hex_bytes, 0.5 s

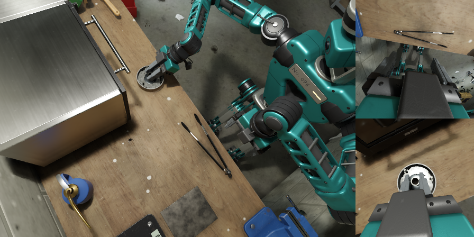R -1 724 451, -65 73 -21, -30 0 95, 24. L 282 579 159, 0 100 0, -55 0 84, 94. Camera 776, 14 93 34, 99 -15 0

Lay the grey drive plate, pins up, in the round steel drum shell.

7A380586E800800800FEE800800800800800800000
